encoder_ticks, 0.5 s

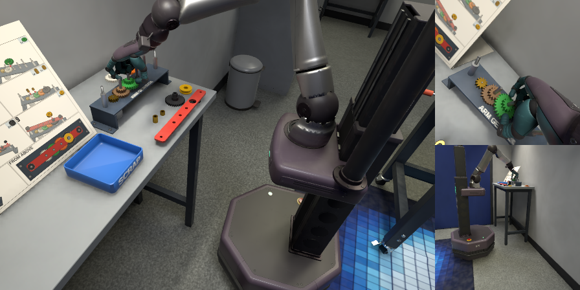R joints 42 35 70 94 -58 44 40, 617 82 892, 0 0 -100, 99 11 0, 23, tips 16 20 107, 17 74 108, 6 44 74, -10 40 66, -22 39 60. Torso joints 492. Base. Camera 229 742 1357, 11 -72 -68, -96 -25 10
2528,2446,2849,3121,1383,2545,2508,23,16,20,107,17,74,108,6,44,74,-10,40,66,-22,39,60,492,0,0,2048

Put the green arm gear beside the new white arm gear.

2529,2446,2850,3121,1384,2544,2507,16,17,25,107,17,67,108,6,44,74,-10,40,65,-22,39,59,492,0,0,2048
